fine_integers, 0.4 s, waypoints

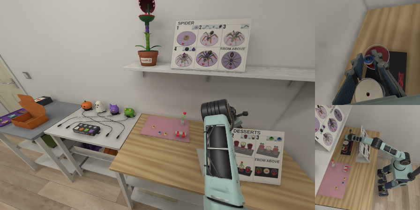R 693 -435 124, 34 -67 -66, -93 -32 -16, 23. Base. Head 5 31. Camera 9 143 696, 85 7 -52, 9 -100 0
69321,-43550,12438,20491,-15699,10516,2312,0,0,0,859,5425

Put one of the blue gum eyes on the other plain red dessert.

69449,-43942,10974,20505,-15696,10525,1868,4,-14,4,854,5407
